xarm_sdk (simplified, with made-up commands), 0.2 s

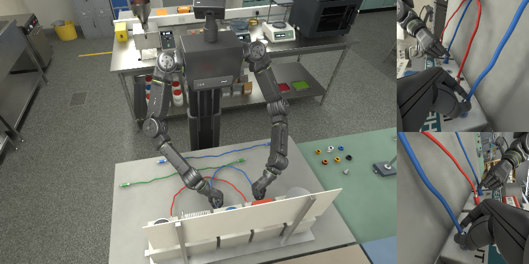R 589 -84 895, 56 0 -83, 0 100 0, 0, tips 12 30 104, 14 48 105, 6 37 54, -8 35 48, -18 35 44. L 590 121 900, 56 0 -83, 0 100 1, 0, tips 11 -30 104, 13 -49 106, 5 -38 54, -9 -35 49, -18 -35 44. Base. Camera 1070 -239 1932, -68 11 -72, 19 98 -3
right.set_servo_cartesian([589.3, -83.9, 895.4, 179.8, 34.1, 179.7])
right.set_gripper_position(1)
right.move_thumb(11.7, 29.9, 103.8)
right.move_index(13.7, 48.2, 105.2)
right.move_middle(5.8, 37.1, 54.3)
right.move_ring(-8.1, 35.0, 48.3)
right.move_little(-18.4, 34.8, 43.9)
left.set_servo_cartesian([590.1, 120.9, 899.9, 179.6, 34.2, 179.5])
left.set_gripper_position(4)
left.move_thumb(11.1, -30.4, 103.7)
left.move_index(13.2, -49.0, 105.5)
left.move_middle(5.1, -37.6, 54.0)
left.move_ring(-8.7, -35.5, 48.6)
left.move_little(-18.3, -34.8, 44.0)
base.move(0.0, 0.0, 0.0)

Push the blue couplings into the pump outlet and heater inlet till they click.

right.set_servo_cartesian([584.9, -83.8, 904.3, 179.8, 34.0, 178.8])
right.set_gripper_position(4)
right.move_thumb(12.7, 26.9, 103.8)
right.move_index(13.7, 50.2, 105.2)
right.move_middle(5.8, 37.6, 56.0)
right.move_ring(-8.1, 34.0, 51.3)
right.move_little(-18.2, 34.7, 44.0)
left.set_servo_cartesian([584.3, 121.3, 907.8, 179.6, 34.1, 180.5])
left.set_gripper_position(0)
left.move_thumb(13.1, -27.4, 103.7)
left.move_index(13.2, -50.0, 104.5)
left.move_middle(5.1, -35.6, 57.0)
left.move_ring(-8.7, -34.5, 50.6)
left.move_little(-17.3, -32.8, 46.0)
base.move(-0.1, 0.0, 0.0)
